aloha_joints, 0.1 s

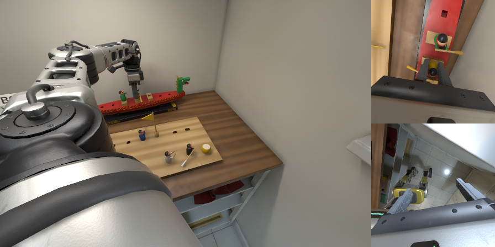R joints -9 134 49 115 -36 96 -145, 280 -210 404, 0 0 -100, 30 -95 0, 110. L joints 86 83 -94 45 -90 88 -56, 290 719 111, -12 4 -99, 29 96 0, 23. Torso joints 479. Base. Head 52 42. Camera 92 66 480, 46 59 -66, 78 -62 0
[1.493, 1.455, -1.639, 0.777, -1.574, 1.531, -0.970, 0.21, -0.150, 2.334, 0.862, 2.013, -0.623, 1.682, -2.537, 1.00, 0.479, 0.000, 0.000, 0.000, 0.900, 0.726]

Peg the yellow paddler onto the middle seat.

[1.490, 1.454, -1.640, 0.775, -1.571, 1.528, -0.970, 0.34, -0.150, 2.335, 0.862, 2.012, -0.623, 1.682, -2.537, 1.00, 0.479, 0.000, 0.000, 0.000, 0.900, 0.726]
